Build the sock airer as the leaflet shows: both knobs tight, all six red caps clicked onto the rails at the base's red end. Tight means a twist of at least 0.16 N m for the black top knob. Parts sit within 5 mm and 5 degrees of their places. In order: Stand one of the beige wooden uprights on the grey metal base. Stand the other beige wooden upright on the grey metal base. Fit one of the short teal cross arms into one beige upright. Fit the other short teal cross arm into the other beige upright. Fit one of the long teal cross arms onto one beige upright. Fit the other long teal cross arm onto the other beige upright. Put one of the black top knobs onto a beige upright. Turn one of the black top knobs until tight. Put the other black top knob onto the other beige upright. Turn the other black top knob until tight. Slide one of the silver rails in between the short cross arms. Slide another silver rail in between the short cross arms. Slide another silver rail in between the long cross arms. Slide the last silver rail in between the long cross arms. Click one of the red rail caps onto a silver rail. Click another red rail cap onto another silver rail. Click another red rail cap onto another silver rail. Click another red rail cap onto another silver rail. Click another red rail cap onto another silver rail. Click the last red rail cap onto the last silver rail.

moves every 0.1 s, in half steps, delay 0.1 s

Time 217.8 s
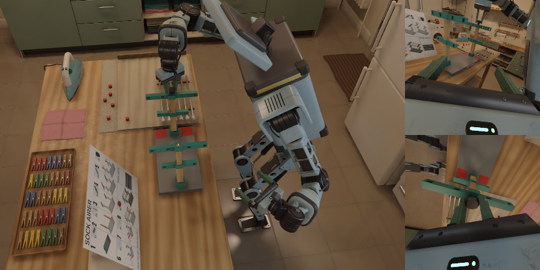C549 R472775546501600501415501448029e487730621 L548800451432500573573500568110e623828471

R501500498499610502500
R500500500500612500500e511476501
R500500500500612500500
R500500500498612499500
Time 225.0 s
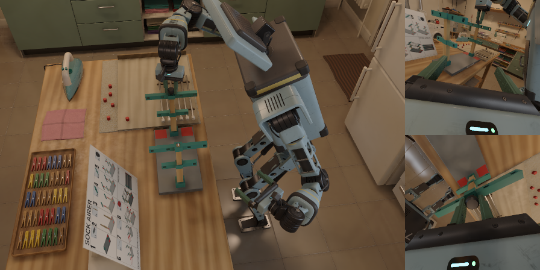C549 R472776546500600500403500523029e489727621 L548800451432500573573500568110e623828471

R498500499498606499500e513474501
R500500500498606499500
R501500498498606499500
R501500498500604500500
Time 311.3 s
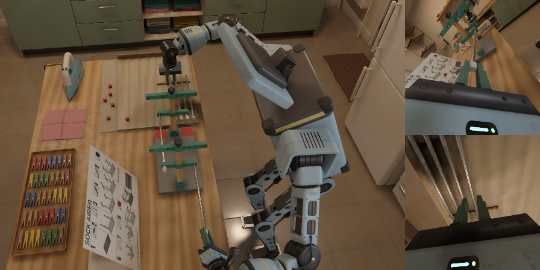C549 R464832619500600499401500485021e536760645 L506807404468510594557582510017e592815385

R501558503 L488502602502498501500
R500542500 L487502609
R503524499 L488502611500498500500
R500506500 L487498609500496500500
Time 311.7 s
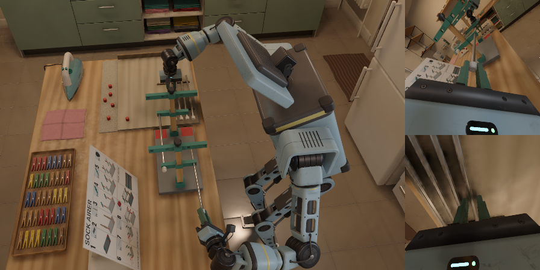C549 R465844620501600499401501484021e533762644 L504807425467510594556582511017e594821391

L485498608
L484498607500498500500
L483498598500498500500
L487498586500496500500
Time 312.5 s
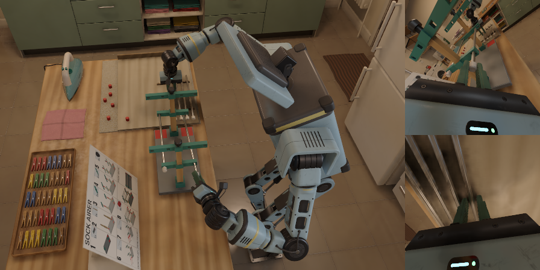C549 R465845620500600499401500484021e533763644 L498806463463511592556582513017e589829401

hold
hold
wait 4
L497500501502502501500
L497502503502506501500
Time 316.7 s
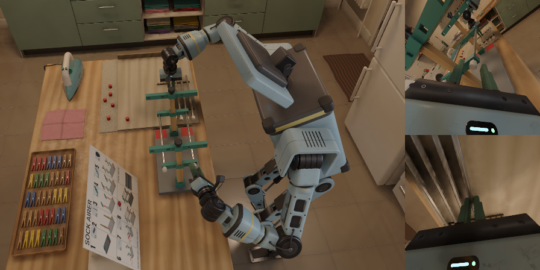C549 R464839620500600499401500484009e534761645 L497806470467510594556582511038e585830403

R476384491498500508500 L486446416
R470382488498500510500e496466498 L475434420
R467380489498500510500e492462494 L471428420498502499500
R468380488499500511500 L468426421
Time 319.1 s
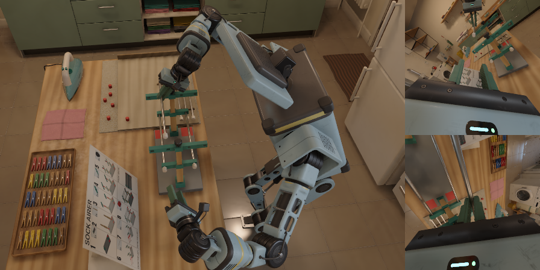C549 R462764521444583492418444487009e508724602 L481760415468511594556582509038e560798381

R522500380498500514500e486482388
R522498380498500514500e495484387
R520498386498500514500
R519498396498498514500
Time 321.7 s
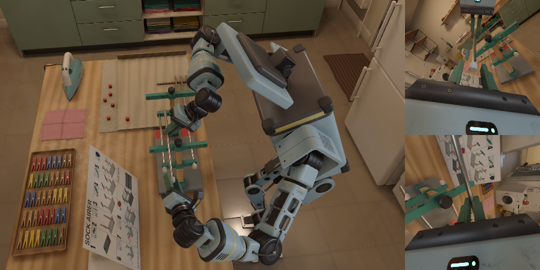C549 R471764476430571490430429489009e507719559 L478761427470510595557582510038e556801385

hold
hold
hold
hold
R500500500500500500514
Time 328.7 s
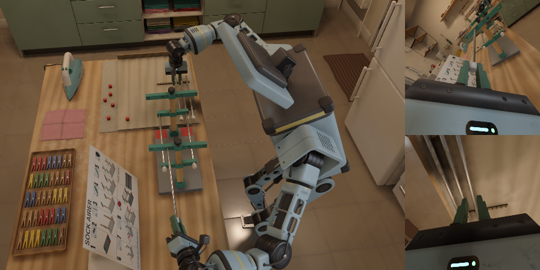C549 R472832621500600500401500485021e542760649 L482778401468511594557582510017e563800381

R501556503 L480504601500504500500
R499542502 L480502605
R500522500 L484502607500502500500
R500506500 L485500610500502500500
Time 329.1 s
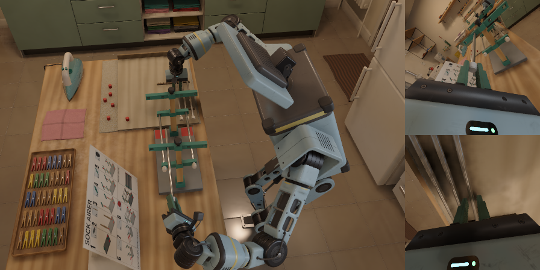C549 R472844621501600500401501484021e540762648 L477779422470511595557582509017e561806386

L485498610500504500500
L484498607499504502500
L485498599
L489498585500502500500
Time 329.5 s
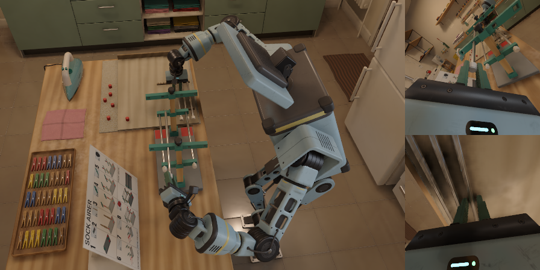C549 R472844621500600500401500484021e540762648 L474779445472511595557582507017e556811393

L492498565
L495500544500502500500
L499500522
hold
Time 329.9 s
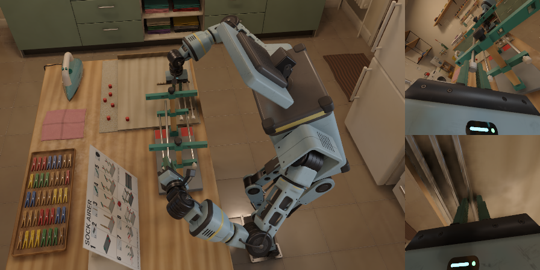C549 R472844621500600500401500484021e540762648 L472778460474512596557582506017e551812398

R500500500
hold
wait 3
L499500502
L501500503502496501500
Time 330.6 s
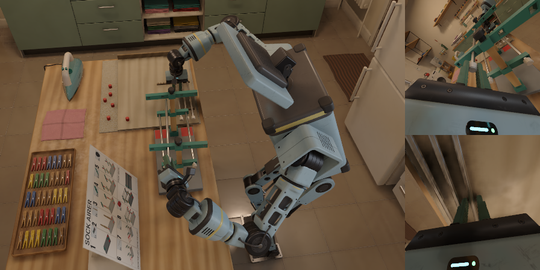C549 R472844621500600500401500484021e540762648 L472778461474512596557582506017e551812398

L502500505502494501500
L503500503502494501500
L502500505503496499500
L499500506
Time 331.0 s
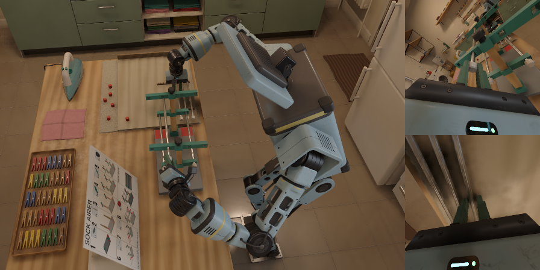C549 R472844621500600500401500484021e540762648 L472778462470511595556582509017e553813398

L499500511500498500500
L499500511
L499500511
L499500511
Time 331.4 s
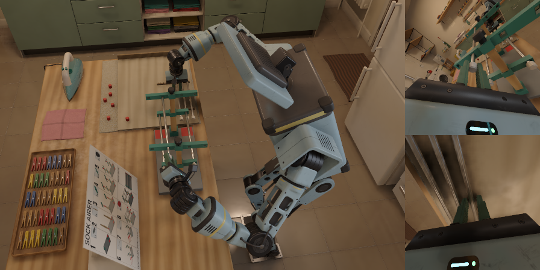C549 R472844621500600500401500484021e540762648 L472779464469511594557582509017e553814398

L499498513
L498498510
L498500510
L498500510
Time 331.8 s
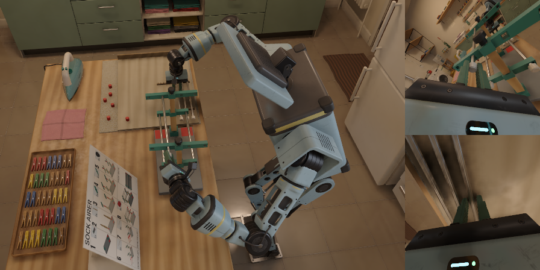C549 R472845621500600500401500484021e540762648 L472778466469511594557582509017e552814399

L499500511
L499500511
L497500512
L497500512
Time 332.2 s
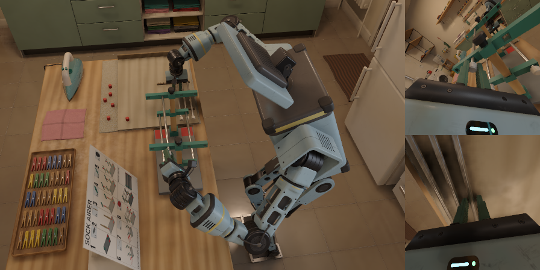C549 R472844621500600500401500484021e540762648 L471779468469510595557582509017e551814400

L498500510
L498498510
L498498508
hold
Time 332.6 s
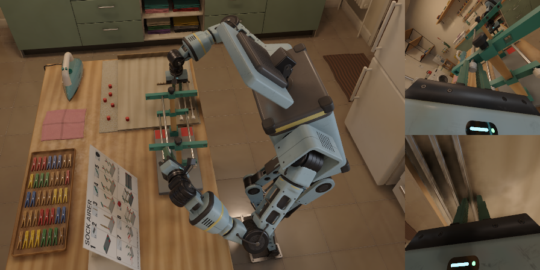C549 R472844621500600500401500484021e540762648 L471778471469511595557582509017e550814401

hold
hold
R500500500500500500479 L500500500502502501521
hold
L500500500500500500500
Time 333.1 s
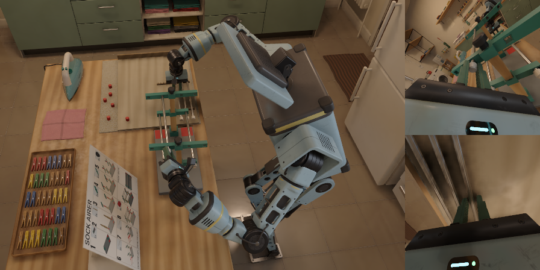C549 R472844621500600500401500484014e540762648 L471778471470510595557582509020e550815402

hold
hold
hold
hold
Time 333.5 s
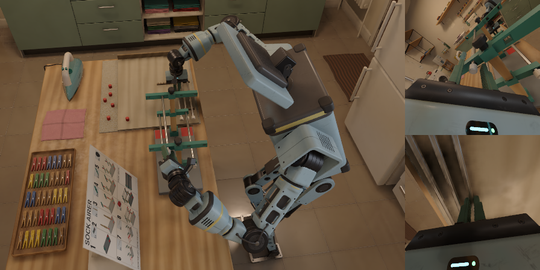C549 R472844621500600500401500484009e540762648 L471778471470510595556582509038e550815402

hold
R500474500 L506498477e510502493
R500442500 L517492448e520500481
R499410497499500502500 L532482422
R501390494498500504500 L541474407
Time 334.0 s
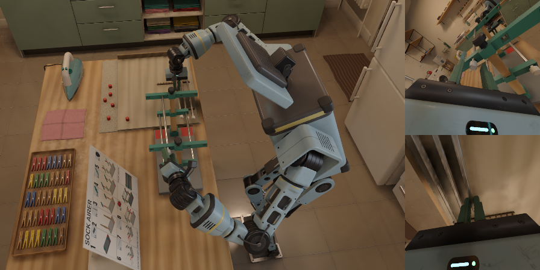C549 R472839621500600500401500484009e541761648 L472778466469510595557582509038e552815400

R501380494497500505500 L546466400
R499376493499500506500 L549460399498500499500
R499376493499500506500 L551458400
R499374493498500508500e504474500 L551458400
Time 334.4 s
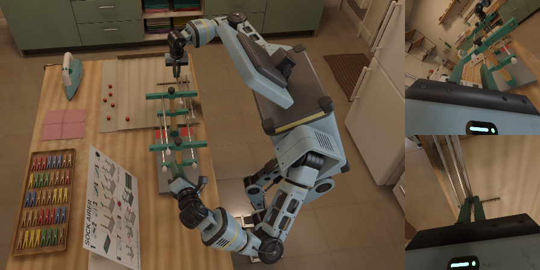C549 R472813620496600499401495484009e546758650 L482771445469511594556582509038e561810389

R498374490498500508500e499470497 L549460404501500498500e536472464
R499378488498500508500e490470493 L544462415
R499380478498500508500e487468490 L534474432498500499500
R500380462498500510500 L524478454
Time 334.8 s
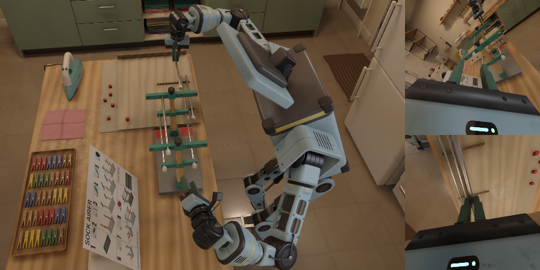C549 R472787618489599498402489484009e546752650 L493763424469511594557582509038e570804381

R504396440499502513500 L513490477
R507412417499500513500
R511436395499500513500
R510462383499500513500
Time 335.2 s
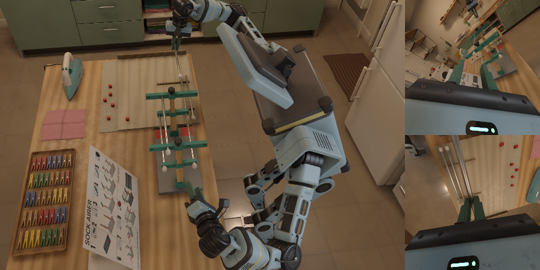C549 R473763606480598497403480484009e541744646 L496760418469512594557582509038e572802379

R511484377497500512500e465468471
R511498375497500512500e463466465
R513504376497500512500e459466459
R514508374497500512500e453466450
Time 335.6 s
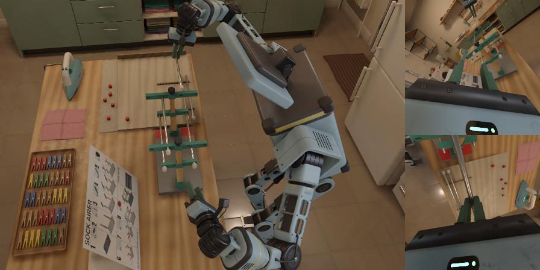C549 R475758580471596496406471485009e533736639 L496760418469512594557582509038e572802379

R514508374497500512500e450464442
R512508373498500510500e448462432
R511506375498498510500e448466423
R512506373497498512500e452464414
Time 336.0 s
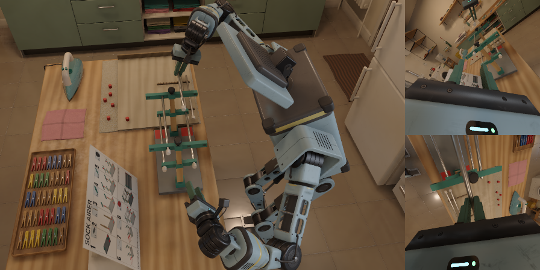C549 R478760553463593495408463486009e522728627 L496760418469512594557582509038e572802379

R514506374497500512500e456464405
R514506374497500512500e460464396
R513506376497500512500e466470392
R512506373497500512500e474472384
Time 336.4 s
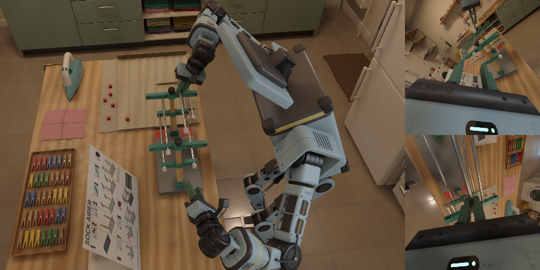C549 R481762525456589494412455486009e512720606 L496760418469512594557582509038e572802379

R513506376498500510500e482478382
R513504376498498510500e490482383
R512504382497498512500
R510506392497500512500
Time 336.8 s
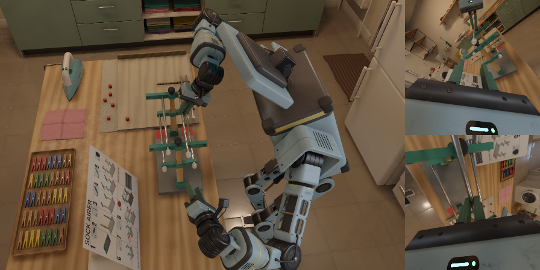C549 R484763498449586492415449487009e508715580 L496760418469512594557582509038e572802379

R508504416498500508500
R504502443499500506500
R502500472 L500500500
hold
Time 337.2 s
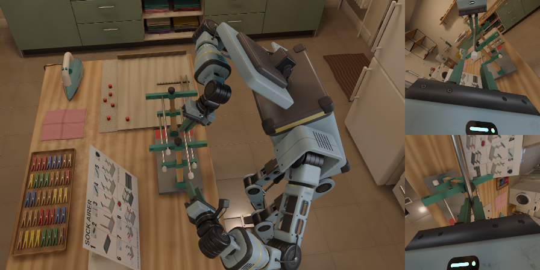C549 R486764479444582492419443487009e509715561 L496760418469512594557582509038e572802379

hold
hold
hold
hold
hold
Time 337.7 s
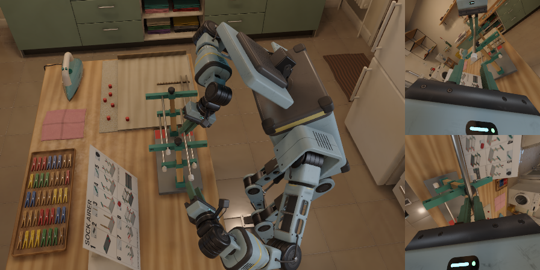C549 R486764478443582491419443488009e509715560 L496760418469512594557582509038e572802379

L494502523503500499500
L490506546
L489508552502500501500
L490506546504500502500
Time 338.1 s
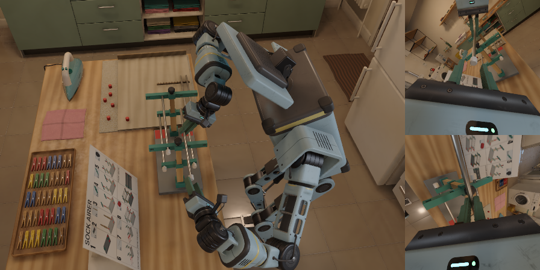C549 R486764479443582491419443488009e509715560 L495760424469511594557582509038e571803380

L495502526
hold
L500500500
hold
L500500500500500500462
hold
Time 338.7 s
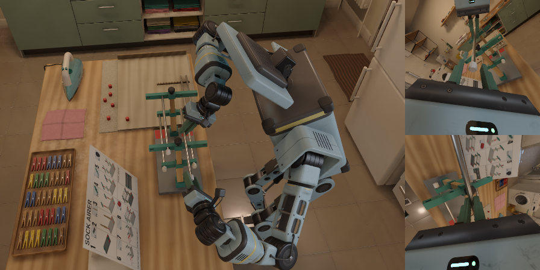C549 R486764479443582491419443488009e509715560 L493761429469509595556582511038e570805382

hold
hold
hold
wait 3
R500500500500500500515
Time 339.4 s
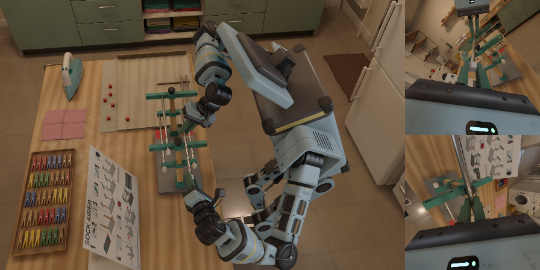C549 R486764479443582491419443488009e509715560 L493761429469509595556582511017e570805382

R500500500500500500512
hold
hold
R507488503 L501500489
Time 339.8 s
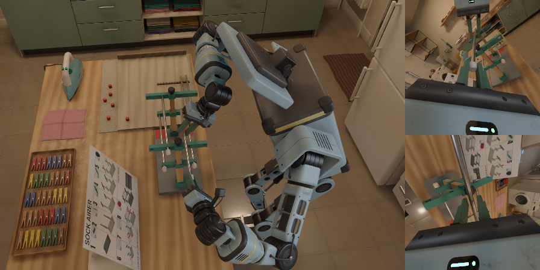C549 R486764479443582491419443488021e509715560 L493761429469509595556582511017e570805382

R520468509 L504502469
R521462536 L507502442
R507474580 L511502419
R494488614501500498500e498496614 L510504408498500499500
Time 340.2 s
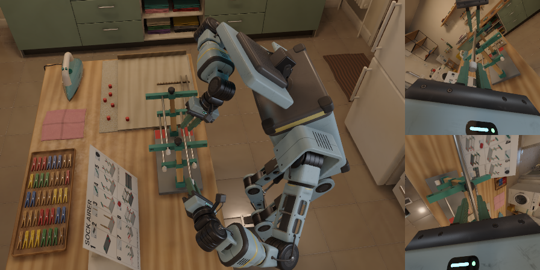C549 R489759482443582491419442488021e510712564 L494761422469509595556582511017e571804381

R488498627501500494500e502506624 L510504401
R487500628502500492500e507518627 L513512400
R488502627502500490500e514528628 L513526405
R490502627503500488500e523532623 L511546428
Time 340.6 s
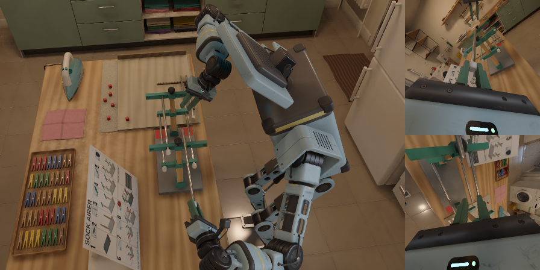C549 R487757508445583491418445487021e511713590 L497763401469510595556582510017e573799377

R490504627503500488500e531536618 L509562462
R490510627501500487500e538544612 L505566489
R489520625502502486500e542552605 L502554501
R489530625502502486500e546558596 L501534503
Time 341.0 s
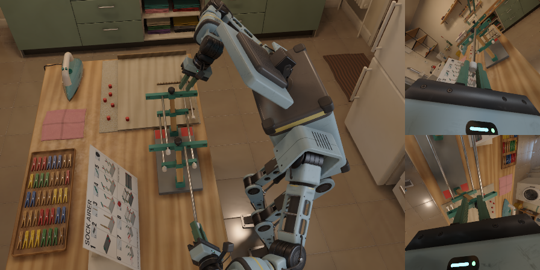C549 R485758535453588492413452486021e517722616 L499775391469510594556582510017e575801377

R491542619505500485500e549560589
R491554615503500484500e552564579
R492568609503500484500e552564568
R492576602503500484500e553560557
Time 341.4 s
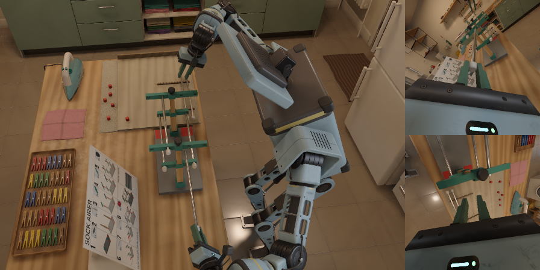C549 R483767561463593494409462486021e528735635 L499779392469510594556582510017e576803378

R493584596503500484500
R496590591503502484500
R495592588503502484500
R495592588503500484500
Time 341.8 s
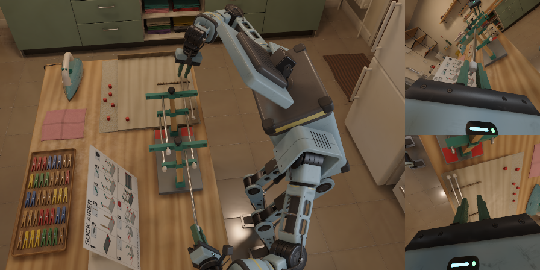C549 R481784582474597495405474485021e539748646 L499779392469510594557582510017e576803378

R495592588503500484500
R495594586503500484500
R495594586503500484500
R495590586505500485500
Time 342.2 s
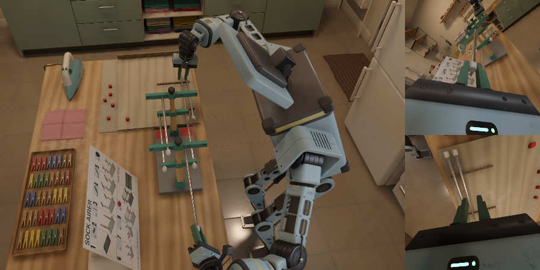C549 R480805601487599497402486485021e547756651 L499779392469510594557582510017e576803378

R496584580504500486500
R495570568503500488500
R496552551502500490500
R497532530
